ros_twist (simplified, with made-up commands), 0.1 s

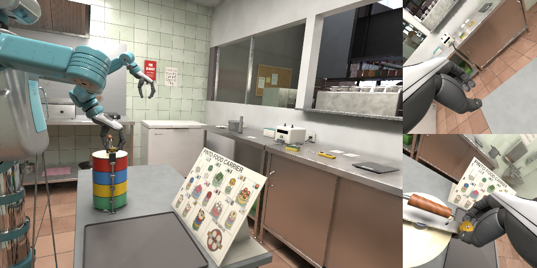R 377 -145 1055, 0 1 -100, 93 -36 -1, 19, tips 14 29 124, 24 62 125, 7 65 125. L 598 250 1258, 0 0 -100, -100 0 0, 28, tips 15 -25 125, 21 -68 126, 4 -69 125. Base. Camera 273 -1104 1279, 45 88 -16, 89 -45 6

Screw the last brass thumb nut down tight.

right_twist: {linear: {x: 0.001, y: -0.005, z: -0.003}, angular: {x: 0.02, y: 0.03, z: -1.97}}
right_gripper: {position: 0.004}
right_thumb: {thumb_x: 0.000, thumb_y: 0.000, thumb_z: 0.000}
right_index: {index_x: 0.000, index_y: 0.000, index_z: 0.000}
right_middle: {middle_x: 0.000, middle_y: 0.000, middle_z: 0.000}
left_twist: {linear: {x: 0.000, y: 0.000, z: 0.000}, angular: {x: 0.00, y: 0.00, z: 0.00}}
left_gripper: {position: 0.028}
left_thumb: {thumb_x: 0.000, thumb_y: 0.000, thumb_z: 0.000}
left_index: {index_x: 0.000, index_y: 0.000, index_z: 0.000}
left_middle: {middle_x: 0.000, middle_y: 0.000, middle_z: 0.000}
cmd_vel: {linear: {x: 0.000, y: 0.000}, angular: {z: 0.00}}
